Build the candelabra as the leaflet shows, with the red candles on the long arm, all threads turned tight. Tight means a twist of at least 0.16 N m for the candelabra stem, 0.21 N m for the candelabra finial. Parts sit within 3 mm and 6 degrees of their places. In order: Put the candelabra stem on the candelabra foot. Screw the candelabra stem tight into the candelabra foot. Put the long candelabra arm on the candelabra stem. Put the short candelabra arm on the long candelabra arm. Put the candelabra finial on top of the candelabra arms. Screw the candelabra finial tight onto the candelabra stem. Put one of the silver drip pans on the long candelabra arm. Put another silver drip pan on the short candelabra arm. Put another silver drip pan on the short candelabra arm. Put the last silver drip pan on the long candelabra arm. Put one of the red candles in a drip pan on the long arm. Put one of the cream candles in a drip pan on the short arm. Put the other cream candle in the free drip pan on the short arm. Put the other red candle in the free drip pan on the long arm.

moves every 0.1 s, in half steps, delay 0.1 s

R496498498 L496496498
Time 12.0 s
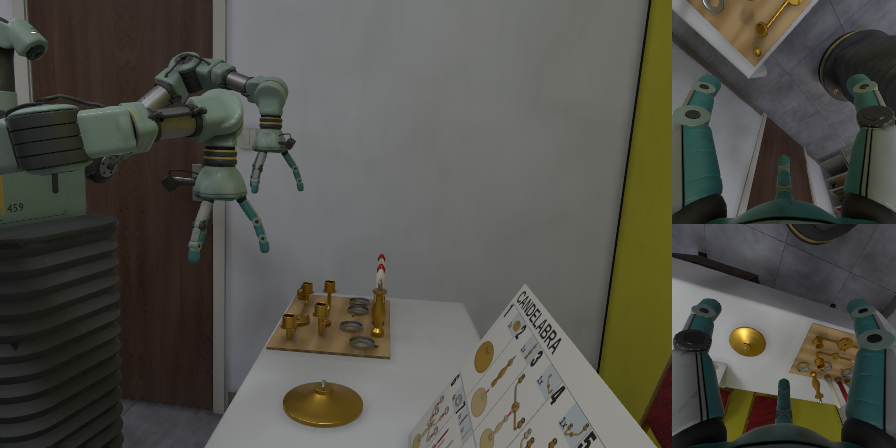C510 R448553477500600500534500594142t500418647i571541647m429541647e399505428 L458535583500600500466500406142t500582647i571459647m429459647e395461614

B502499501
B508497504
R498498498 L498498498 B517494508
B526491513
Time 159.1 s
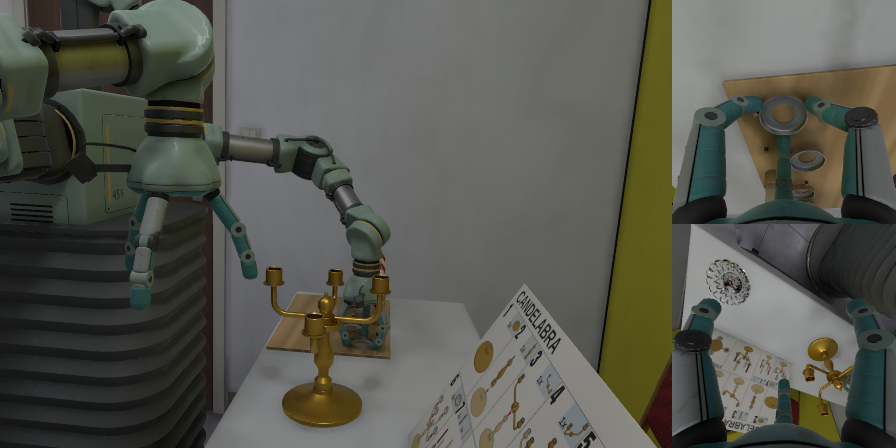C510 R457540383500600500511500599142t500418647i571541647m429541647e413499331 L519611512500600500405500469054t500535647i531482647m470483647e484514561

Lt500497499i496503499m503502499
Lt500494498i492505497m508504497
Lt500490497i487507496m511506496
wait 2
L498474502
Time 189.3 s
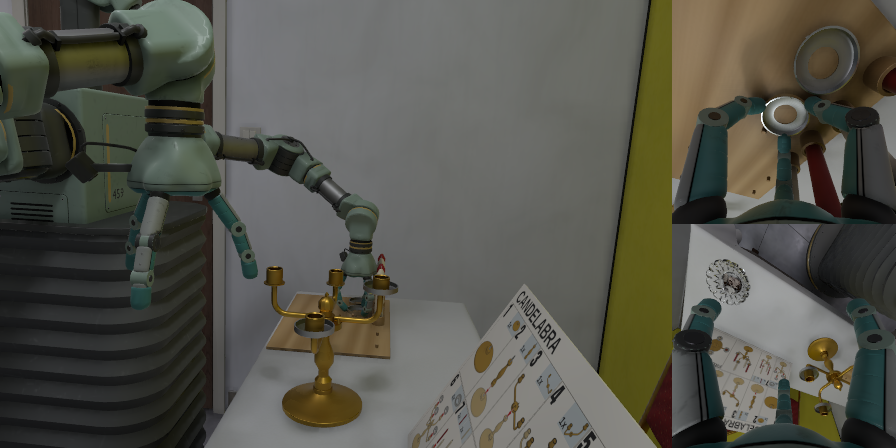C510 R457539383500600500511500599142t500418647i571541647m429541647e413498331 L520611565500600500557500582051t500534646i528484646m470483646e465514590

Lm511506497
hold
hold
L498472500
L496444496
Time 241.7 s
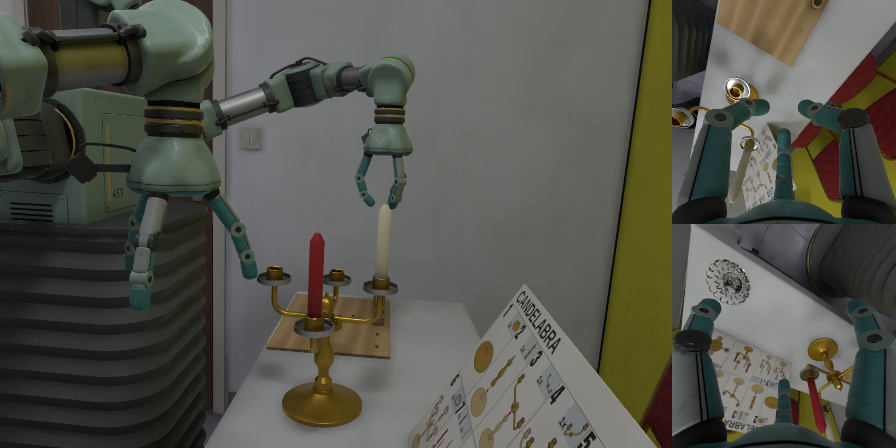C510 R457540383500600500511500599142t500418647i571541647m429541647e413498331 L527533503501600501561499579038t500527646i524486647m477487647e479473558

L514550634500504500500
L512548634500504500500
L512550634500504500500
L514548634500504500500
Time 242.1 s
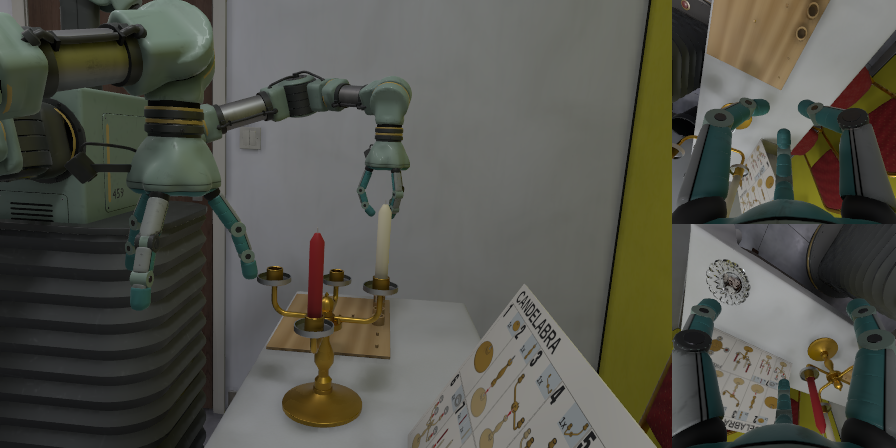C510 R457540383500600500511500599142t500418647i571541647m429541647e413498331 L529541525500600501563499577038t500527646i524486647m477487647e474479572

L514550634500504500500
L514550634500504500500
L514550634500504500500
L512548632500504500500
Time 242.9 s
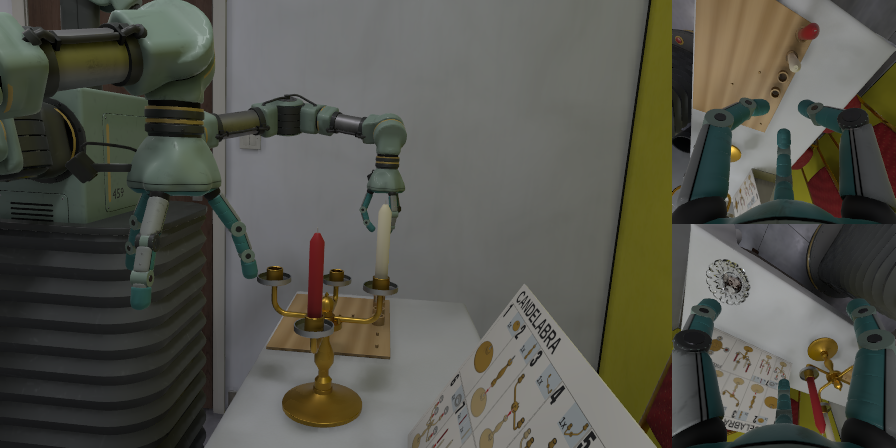C510 R457539383500600500511500599142t500418647i571541647m429541647e413498331 L534558567500600500566500575038t500527646i524486647m477487647e466491587

L502566540
L501564520
L498554508
L498534502
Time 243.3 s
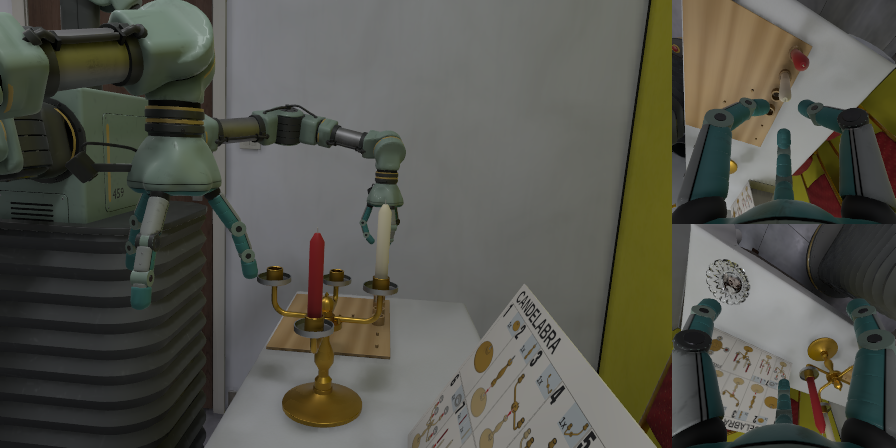C510 R457539383500600500511500599142t500418647i571541647m429541647e413498331 L535569573499600500567501574038t500527646i524486647m477487647e467497588

hold
hold
hold
hold
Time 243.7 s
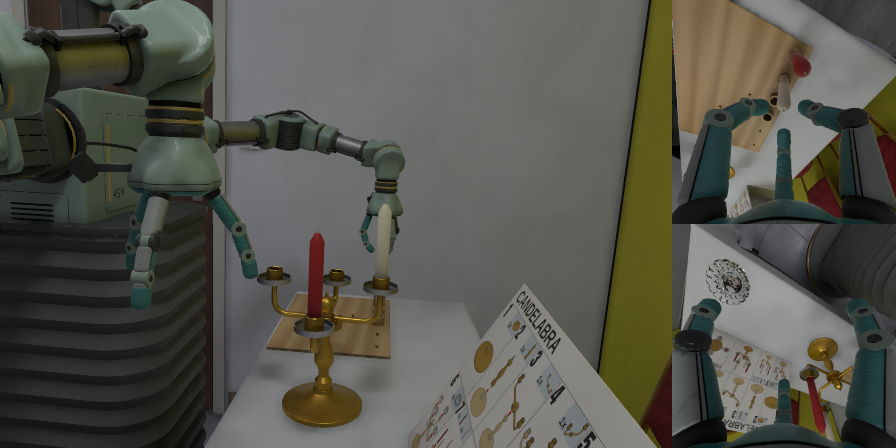C510 R457539383500600500511500599142t500418647i571541647m429541647e413498331 L535572574500600500567500574038t500527646i524486647m477487647e467498588

hold
hold
L498498496
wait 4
L498514498
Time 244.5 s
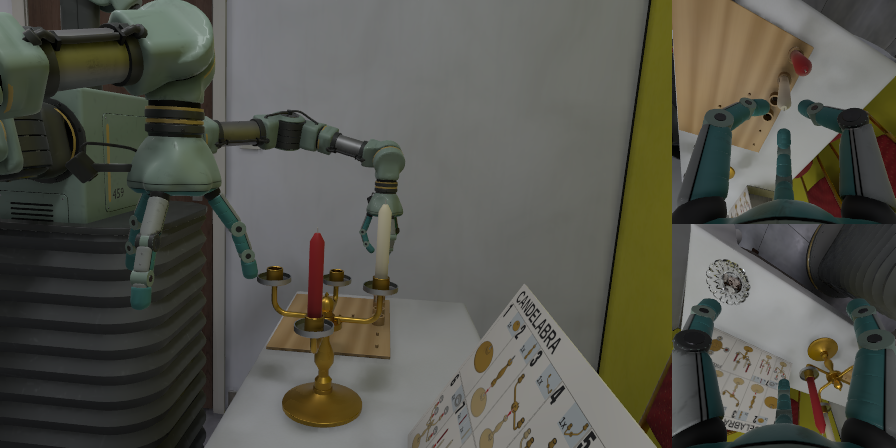C510 R457539383500600500511500599142t500418647i571541647m429541647e413498331 L535572573500600500567500574038t500527646i524486647m477487647e467498588

L498534496
L498554496
L498564496
L498570498
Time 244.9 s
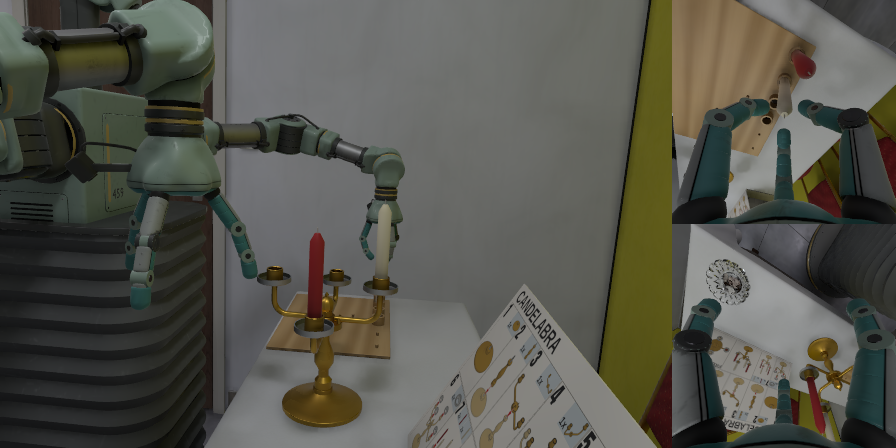C510 R457539383500600500511500599142t500418647i571541647m429541647e413498331 L535578573500600500567500574038t500527646i524486647m477487647e468500588

L498572500
L498564500
L498552500
L498536500
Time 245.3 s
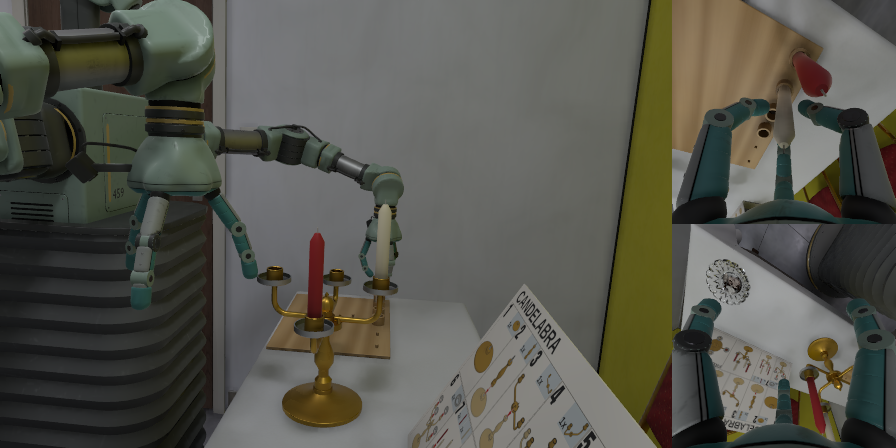C510 R457539383500600500511500599142t500418647i571541647m429541647e413498331 L535591573500600500567500574038t500527646i524486647m477487647e469508586

L496526500
L496514500
hold
L498500500
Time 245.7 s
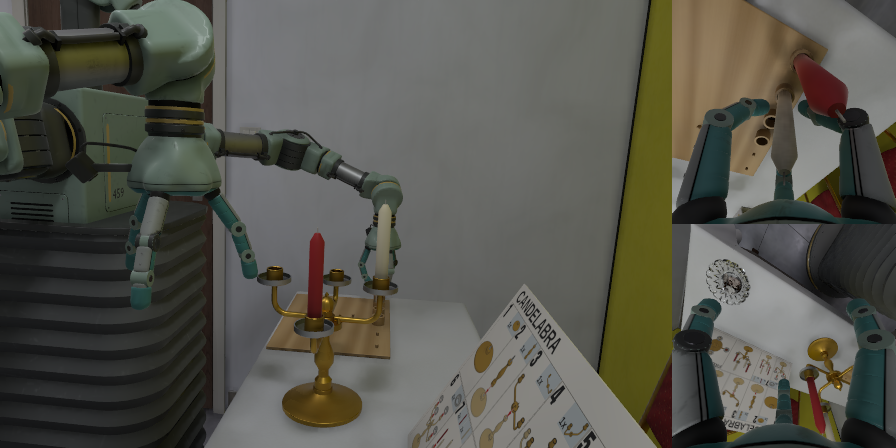C510 R457539383500600500511500599142t500418647i571541647m429541647e413498331 L535595573500600500567500574038t500527646i524486647m477487647e470510586

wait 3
Lt500496500i495503499m504503500
hold
Lt500496500i495503500m504502500
Lt500496500i496502500m505502500
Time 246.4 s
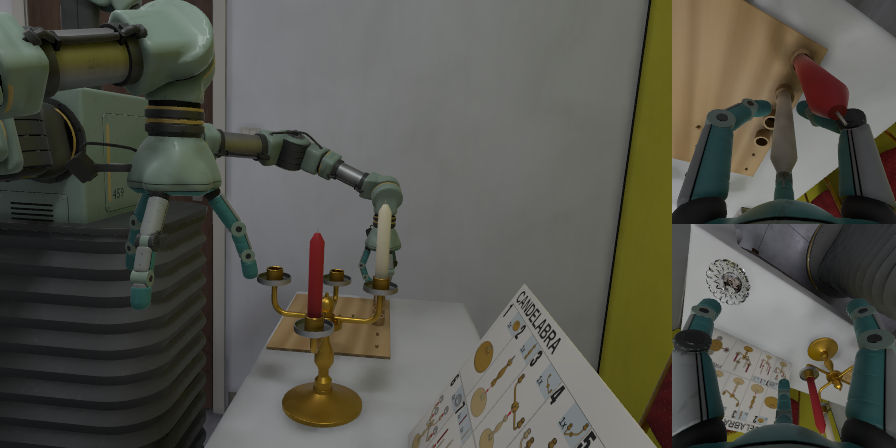C510 R457539383500600500511500599142t500418647i571541647m429541647e413498331 L535595573500600500567500574030t500524646i520488646m480489647e470511585

Lt500496500i496502500m505502500
Lt500496500i495503500m504503500
Lt500496500m504503500
Lt500496500i496503500m504503500
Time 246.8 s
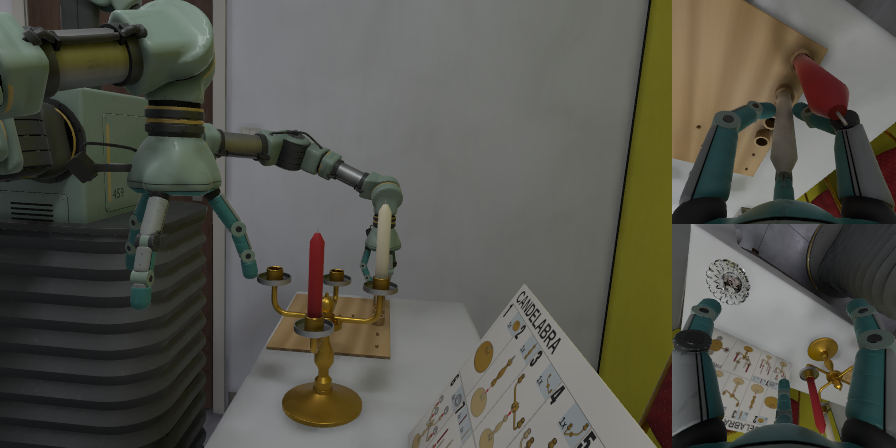C510 R457539383500600500511500599142t500418647i571541647m429541647e413498331 L535595573500600500567500574020t500519646i516491647m485491647e470511585

Lt500501500i500500499m505503500
Lt500498499i495503498m504502498
Lt500492496i489506494m509505494
Lt500489495i487508493m511506493
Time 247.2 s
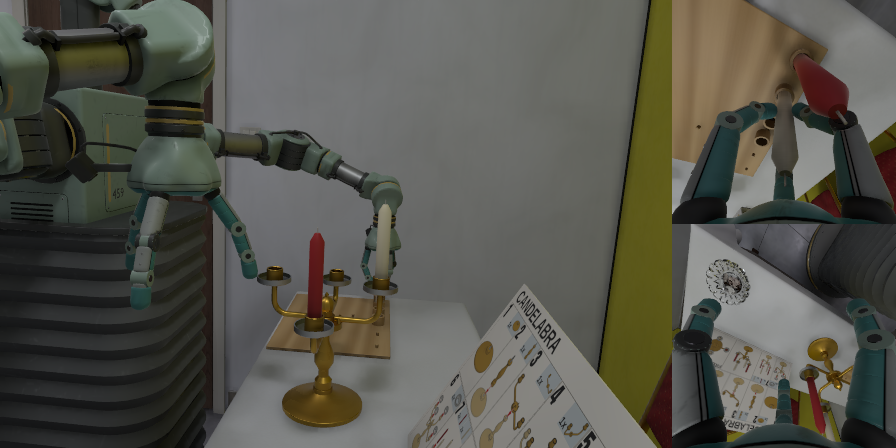C510 R457539383500600500511500599142t500418647i571541647m429541647e413498331 L535595573500600500567500574017t500518646i514492647m487493647e470511585

Lt500490496
hold
hold
L498488498m510506495
L498482498
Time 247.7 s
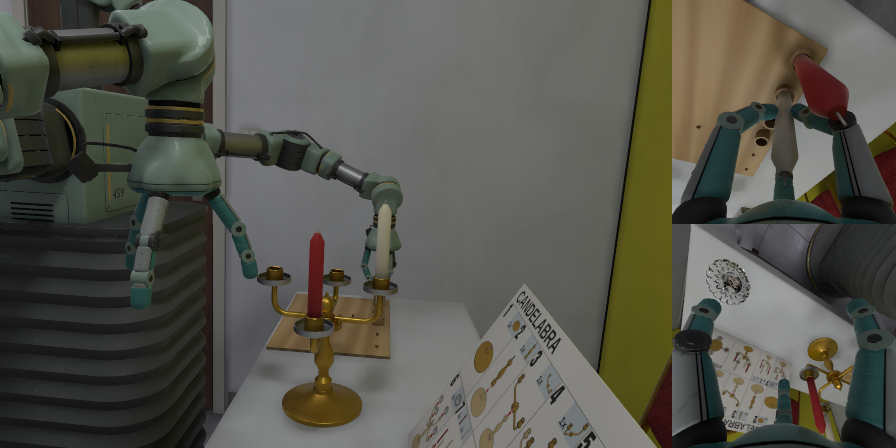C510 R457539383500600500511500599142t500418647i571541647m429541647e413498331 L535595573500600500567500574016t500517646i514492646m488493646e470510585

L498474500
L496472500
L496468500
L496464498
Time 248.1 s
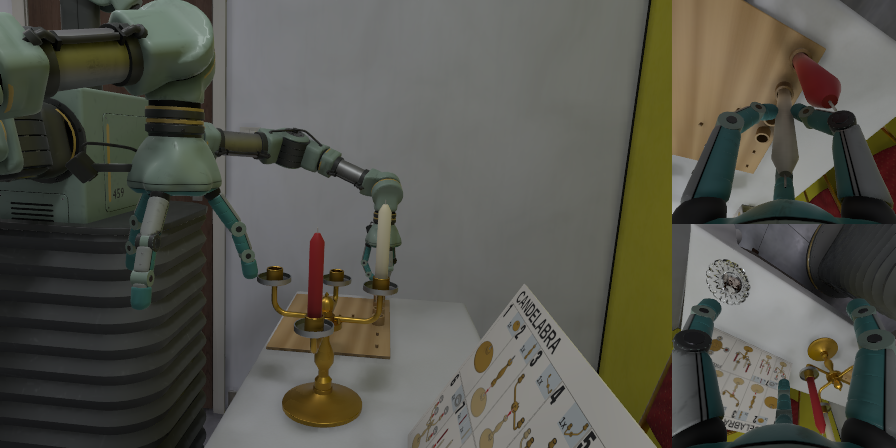C510 R457539383500600500511500599142t500418647i571541647m429541647e413498331 L535592573500600500567500574016t500517646i514492646m488493646e469509586

L494446492
L489430482
L478422461
L465426437
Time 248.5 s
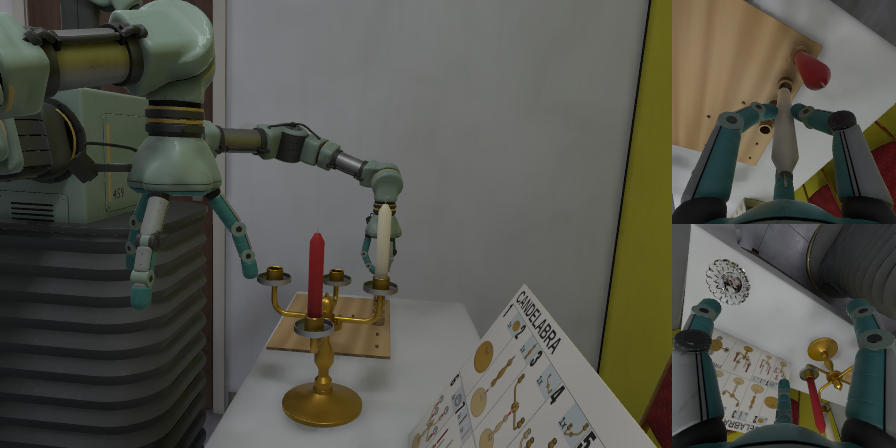C510 R457539383500600500511500599142t500418647i571541647m429541647e413498331 L534583571500600500567500574016t500517646i514492646m488493646e467503588

L452432412e496452500
L446436396
L439436386
L437436383
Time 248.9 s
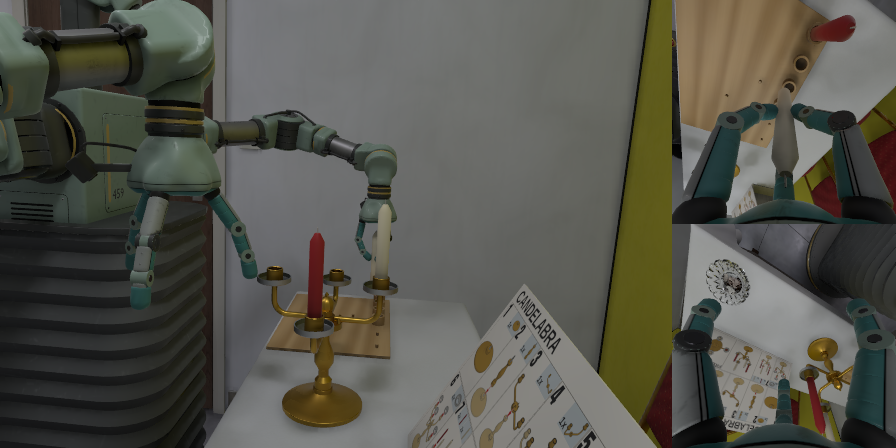C510 R457540383500600500511500599142t500418647i571541647m429541647e413498331 L528574559500600500567500574016t500517646i514492646m488493646e466497589

L437438383t500490495i488509493m511507493
L437438383500502502500t500491496i489508494m510506495
L437440383
L439438382m509506495
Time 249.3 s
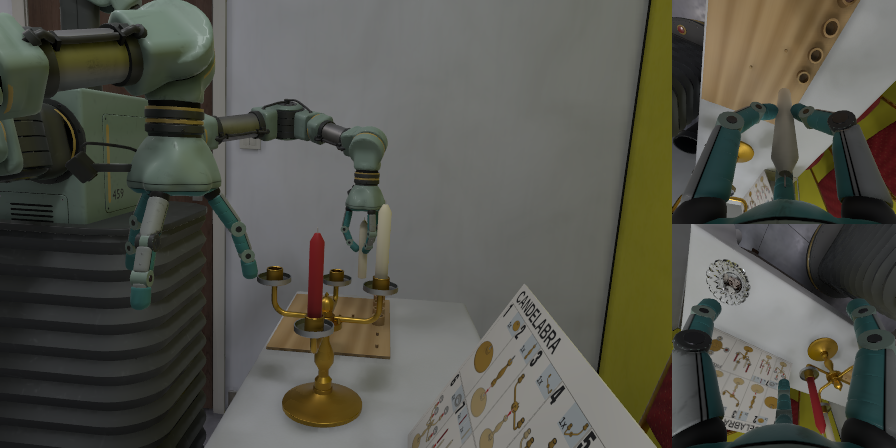C510 R457539383500600500511500599142t500418647i571541647m429541647e413498331 L517563537500600500567500574016t500517646i514492646m488493646e468489585

L437438383500500502500
L437438383
L437438383
L437440383500500500500
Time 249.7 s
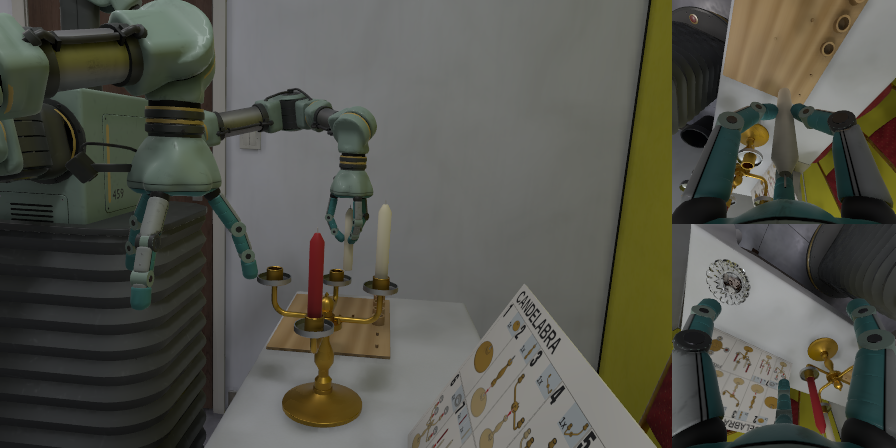C510 R457540383500600500511500599142t500418647i571541647m429541647e413498331 L508553518500600501567500574016t500517646i514492646m488493646e473483576

L439438382
L437440385e530454411
L437440385e528454405
L437438385
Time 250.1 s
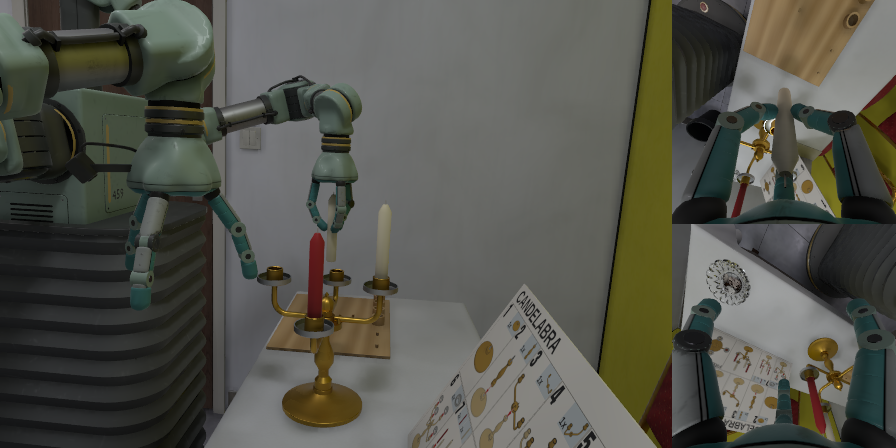C510 R457540383500600500511500599142t500418647i571541647m429541647e413498331 L499544501500600501567499574016t500517646i514492646m488493646e477478567

L437438383500500502500
L439438384
L437440385i490509494
L439440386500500500500
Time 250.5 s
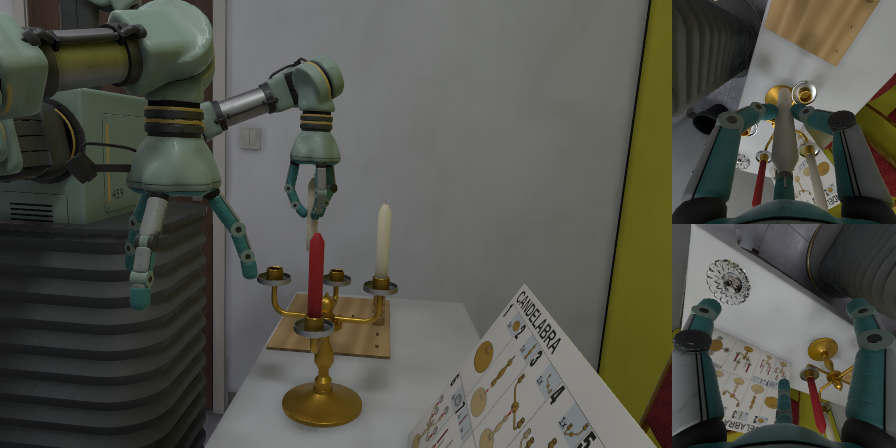C510 R457540383500600500511500599142t500418647i571541647m429541647e413498331 L489535481499600501567499574016t500517646i514492646m488493646e481471550

L439444390
L446454400
L455486422
L468520443
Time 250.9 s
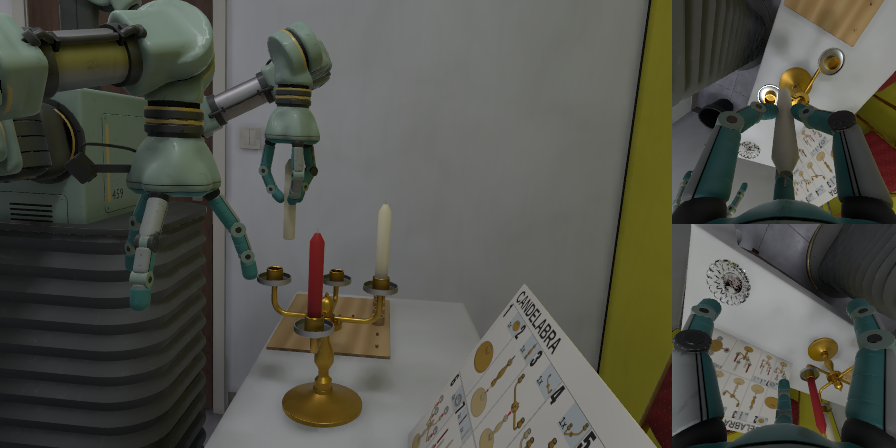C510 R457540383500600500511500599142t500418647i571541647m429541647e413498331 L479525461500600502567499574016t500517646i514492646m488493646e481464528

L481542469
L489548486
L496534498
L498520502
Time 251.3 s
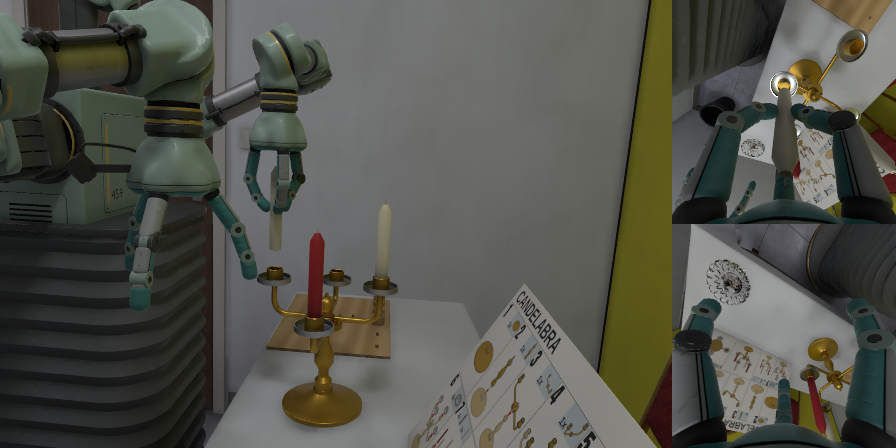C510 R457540383500600500511500599142t500418647i571541647m429541647e414498331 L476531455499600502567499574016t500517646i514492646m488493646e483468524

hold
L496502502
L496500502
hold
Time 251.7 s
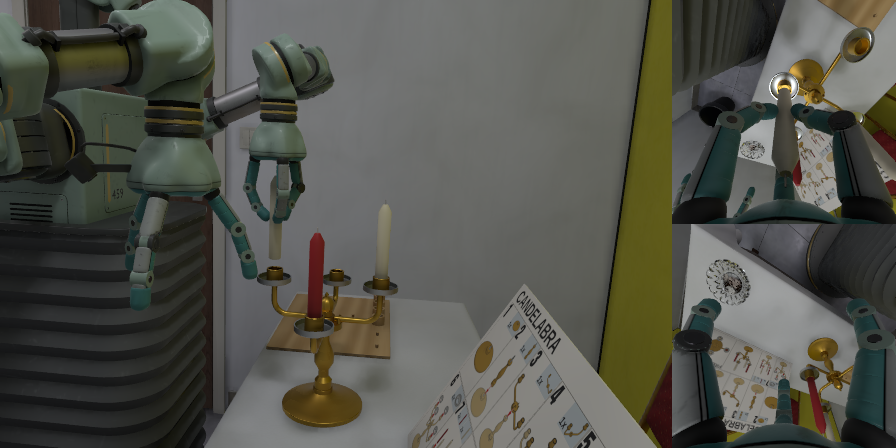C510 R457540383500600500511500599142t500418647i571541647m429541647e413498331 L476533455499600502567499574016t500517646i514492646m488493646e483469524

L498500504
hold
hold
hold
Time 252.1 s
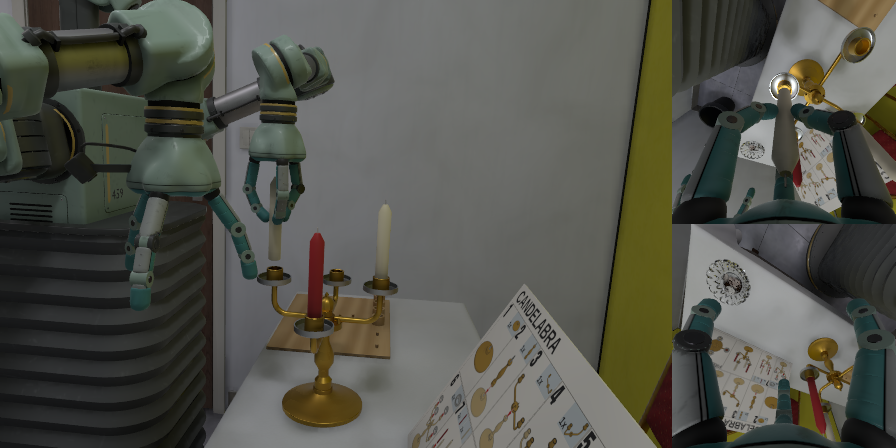C510 R457540383500600500511500599142t500418647i571541647m429541647e413498331 L476534455499600502567499574016t500517646i514492646m488493646e483469524

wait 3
L498498504t501490495i489508494m508506495
hold
hold
L498506502
L498516498498500498500
L498524498
L498524500
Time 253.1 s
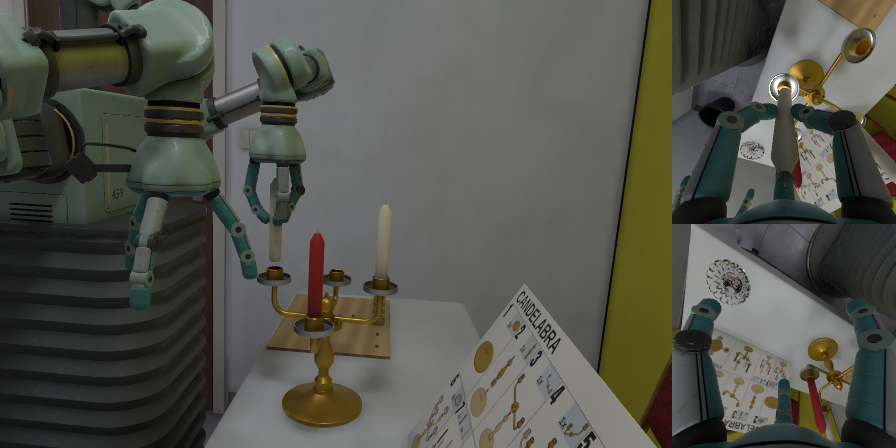C510 R457540383500600500511500599142t500418647i571541647m429541647e413498331 L476535455500600501567499574016t500517646i514492646m488493646e484470524

hold
L496506502
hold
hold
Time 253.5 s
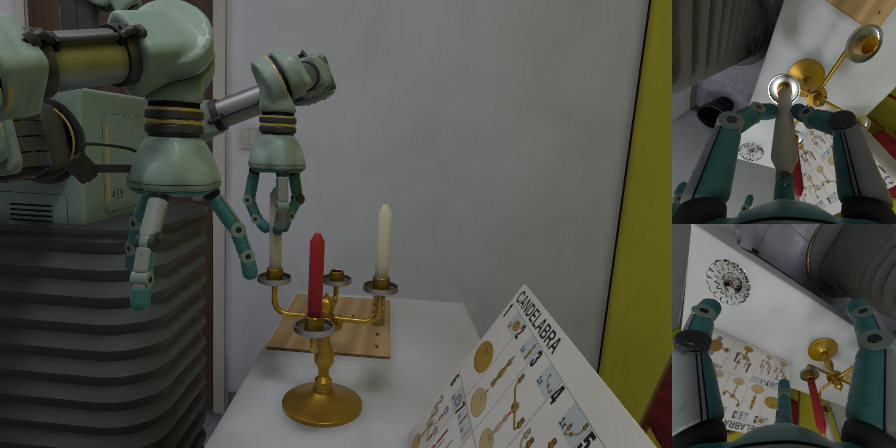C510 R457540383500600500511500599142t500418647i571541647m429541647e413498331 L476538454500600501567499574016t500517646i514492646m488493646e484472524

hold
hold
L498504502
L498512502
L498518502
